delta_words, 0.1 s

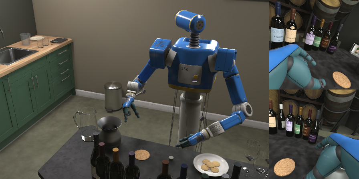R -16 946 1532, 29 84 -47, -67 -17 -72, 72, tips 15 -12 123, 16 105 124, 6 44 74. L 258 985 1326, -75 54 37, 48 6 88, 28, tips 15 -17 124, 16 -76 125, 6 -44 72. Base. Camera 1127, 0 44 90, 100 0 0

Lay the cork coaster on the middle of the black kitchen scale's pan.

R right 12 down 17 near 20 tipaway 6 ccw 5 tipleft 5 close 1t500500500i500500500m500500501 L right 1 down 13 away 2 tipnear 2 cw 2 tipright 5 open 10t500506500i500493500m500500502 B500500500
